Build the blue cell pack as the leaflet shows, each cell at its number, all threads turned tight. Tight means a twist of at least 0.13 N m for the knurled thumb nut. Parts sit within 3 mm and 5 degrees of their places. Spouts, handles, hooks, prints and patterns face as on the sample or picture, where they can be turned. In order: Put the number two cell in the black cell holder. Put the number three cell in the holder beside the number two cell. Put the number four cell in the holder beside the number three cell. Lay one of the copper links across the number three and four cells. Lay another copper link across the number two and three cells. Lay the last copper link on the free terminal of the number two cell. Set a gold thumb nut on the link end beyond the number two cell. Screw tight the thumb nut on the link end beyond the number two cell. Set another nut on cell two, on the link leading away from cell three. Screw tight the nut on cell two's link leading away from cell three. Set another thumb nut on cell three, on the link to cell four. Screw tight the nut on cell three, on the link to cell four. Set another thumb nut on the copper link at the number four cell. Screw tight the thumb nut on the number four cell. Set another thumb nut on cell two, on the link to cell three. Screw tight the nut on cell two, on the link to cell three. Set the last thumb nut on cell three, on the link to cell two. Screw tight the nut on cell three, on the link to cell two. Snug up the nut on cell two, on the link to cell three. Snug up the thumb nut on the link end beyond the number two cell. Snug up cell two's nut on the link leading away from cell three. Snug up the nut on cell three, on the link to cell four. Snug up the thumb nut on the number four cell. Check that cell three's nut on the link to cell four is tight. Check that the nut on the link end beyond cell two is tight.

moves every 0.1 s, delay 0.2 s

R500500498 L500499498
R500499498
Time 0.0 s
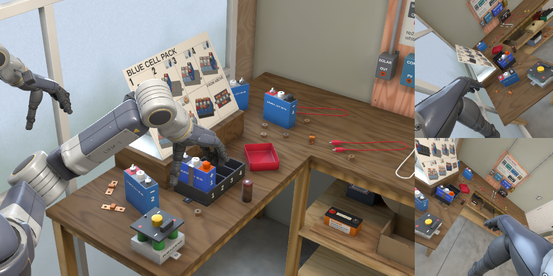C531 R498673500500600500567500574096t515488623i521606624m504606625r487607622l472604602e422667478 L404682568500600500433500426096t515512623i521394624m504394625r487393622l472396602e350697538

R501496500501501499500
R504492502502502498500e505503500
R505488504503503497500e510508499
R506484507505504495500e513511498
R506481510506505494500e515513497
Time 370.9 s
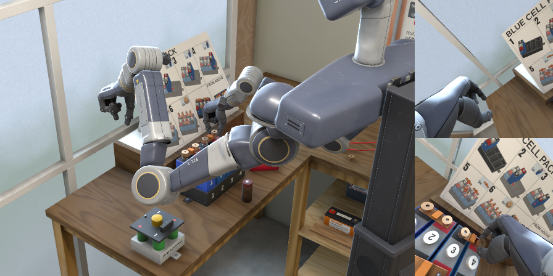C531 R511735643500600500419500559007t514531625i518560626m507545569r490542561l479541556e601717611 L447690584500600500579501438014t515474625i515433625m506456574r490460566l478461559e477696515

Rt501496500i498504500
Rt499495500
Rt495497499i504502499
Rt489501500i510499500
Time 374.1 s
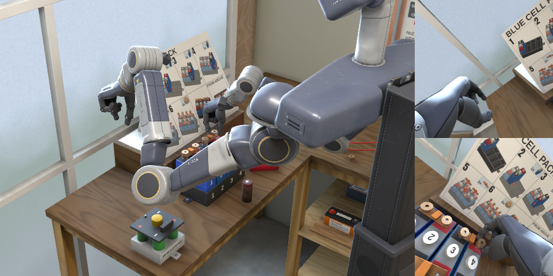C531 R511735643500600500419500559000t504536624i526556626m507545569r490542561l479541556e601717611 L447690584500600500579501438014t515474625i515433625m506456574r490460566l478461559e477696515

Rt512509497i495490495
Rt512510497i494490495
Rt512511496
Rt511512496i496488495
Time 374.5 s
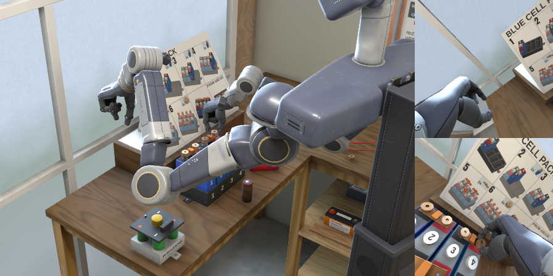C531 R511735643500600500419500559004t507533625i523558626m507545569r490542561l479541556e601717611 L447690584500600500579501438014t515474625i515433625m506456574r490460566l478461559e477696515

Rt509513496i498487496
hold
Rt503498500i499501500
Rt501495500i499504500
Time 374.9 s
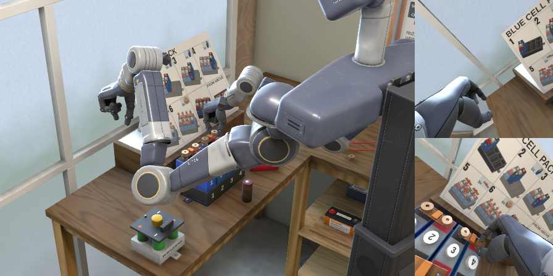C531 R511735643500600500419500559007t516531625i516561626m507545569r490542561l479541556e601717611 L447690584500600500579501438014t515474625i515433625m506456574r490460566l478461559e477696515

Rt499495500i500504500
Rt494498500i505502500
Rt488502500i511498500
Rt485506500i513495500
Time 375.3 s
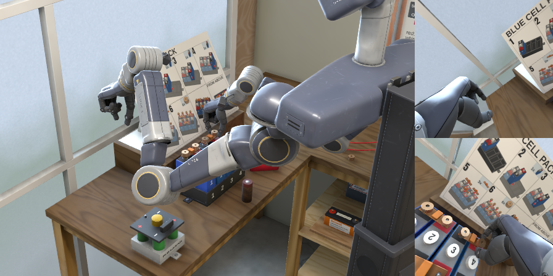C531 R511735643500600500419500559013t517526625i515564626m507545569r490542561l479541556e601717611 L447690584500600500579501438014t515474625i515433625m506456574r490460566l478461559e477696515

Rt490507499i510493499
Rt498509499i502492498
Rt507511499i496488497
Rt510513498i493485496
